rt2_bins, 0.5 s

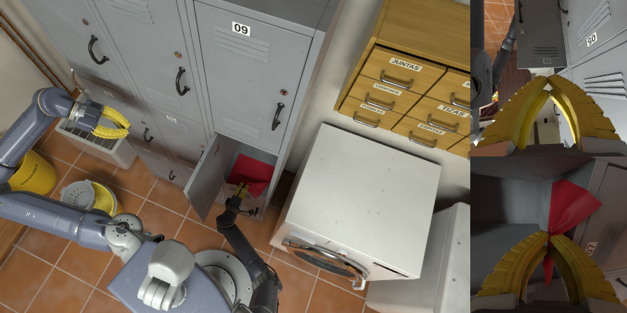R 541 145 695, 94 21 -25, -24 -6 -97, 0. L 297 476 1300, 39 -73 -57, 88 47 0, 0. Camera 131 -128 2229, 31 25 -92, 60 -80 -1

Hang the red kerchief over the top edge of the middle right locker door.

0 152 136 188 131 118 135 254 128 128 128 128 128 128 254
